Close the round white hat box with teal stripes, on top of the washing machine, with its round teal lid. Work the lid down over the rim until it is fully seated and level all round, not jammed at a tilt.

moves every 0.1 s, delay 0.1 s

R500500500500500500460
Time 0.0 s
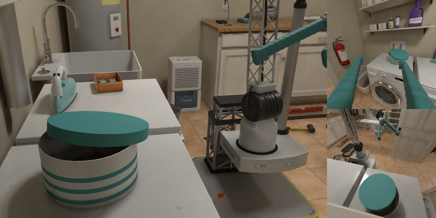C522 R586548457425529441444518581190e617465626

R494501498501501499460
R485504495502501498460
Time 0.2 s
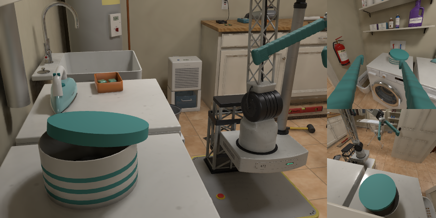C522 R586548457425529441444518581190e617465626

R474506492503502497500
R466508489503503496460
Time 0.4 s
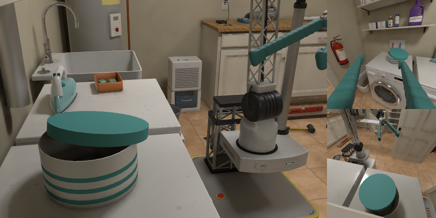C522 R580549455424533443446517582175e619465626

R461510488504504496460
R458511489504504496460
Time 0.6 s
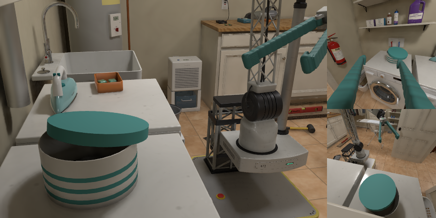C522 R574551453424536446448517584162e620465625

R457511490504504496460
R455512492504504496460
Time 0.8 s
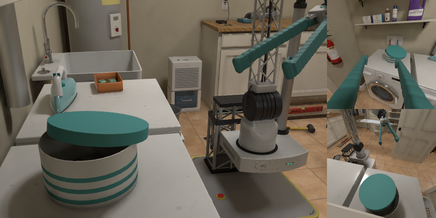C522 R565553451424540449451516586144e622465623

R454513493504504496460
R451514496504504496460
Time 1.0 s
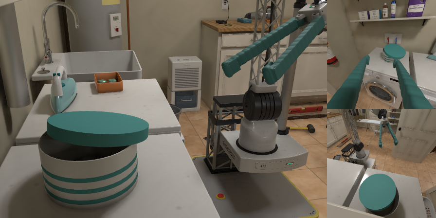C522 R555556450424545453454514588126e624464620

R449515498504504496460
R449515501505504496460
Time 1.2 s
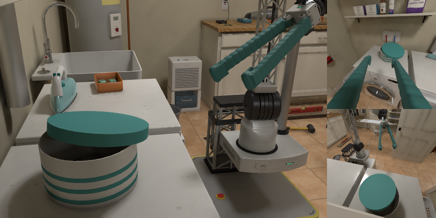C522 R545559449425549457457513589108e625464617

R449516504505505497460
R450517508505505497460
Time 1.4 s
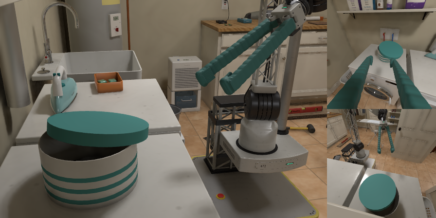C522 R531563449425554462461511591085e626464610

R451517511505505496460
R451518516504505496460
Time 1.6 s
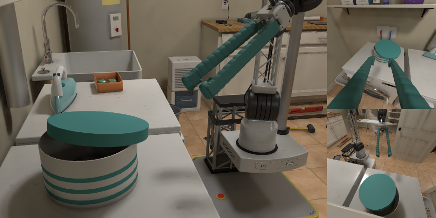C522 R521567452426559466464509593067e625464606

R453518520504505496460
R456518524505505497460
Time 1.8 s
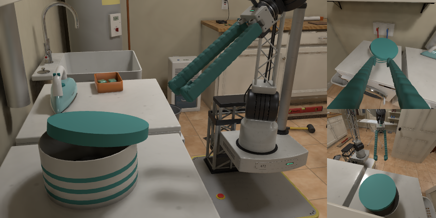C522 R511571456428562470467507594049e625464604

R458518528506505497460
R461518532506505496460
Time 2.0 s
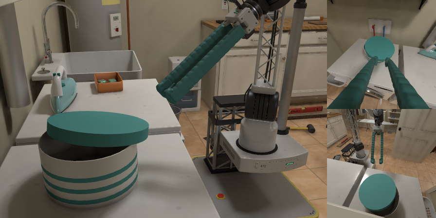C522 R504574460429565473469505595036e624464602

R465517536505505496500
R472515534504505498500
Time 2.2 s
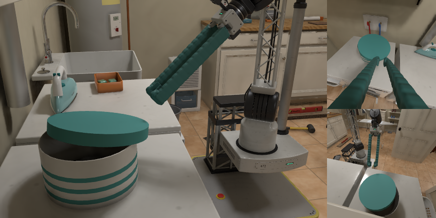C522 R494578469431569478473503596013e622464600

R480512530503504499500
R487509523
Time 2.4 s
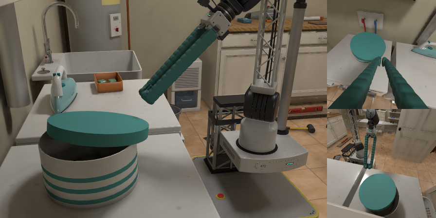C522 R490581475432571481475501597000e622464601

R491505517502501500500
R496502508
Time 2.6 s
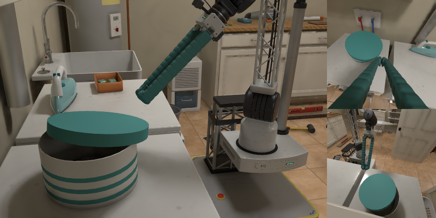C522 R488582479432571482475501597000e622464601

R499501503
hold
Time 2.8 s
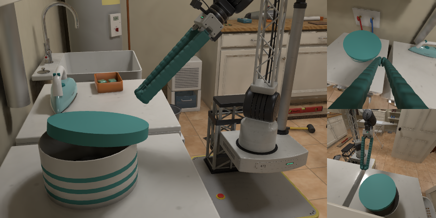C522 R487582480432571482475500597000e622464602

hold
R499500500
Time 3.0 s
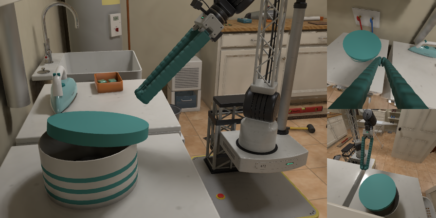C522 R488583480432571483476500597000e622464602

R497504499
R493510499
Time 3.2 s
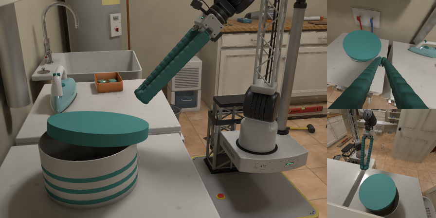C522 R487583480432571483476500597000e622464601

R490515499
R488518498
